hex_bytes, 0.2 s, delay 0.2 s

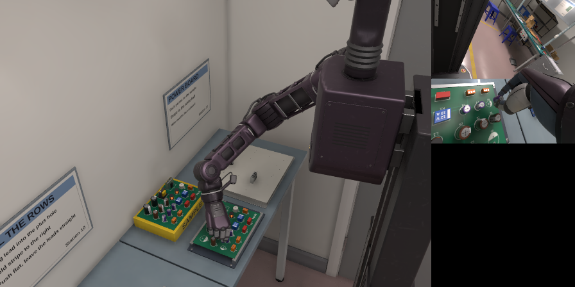R -4 923 813, 0 100 0, 30 0 -95, 2, tips 14 28 104, 14 48 105, 6 38 53, -9 36 47, -18 35 43. Base. Camera 1792, -2 59 81, 100 3 0

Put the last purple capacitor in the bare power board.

8007FE8317FD7E97F1FE5800800800800800800800800800800800800800800800800800800
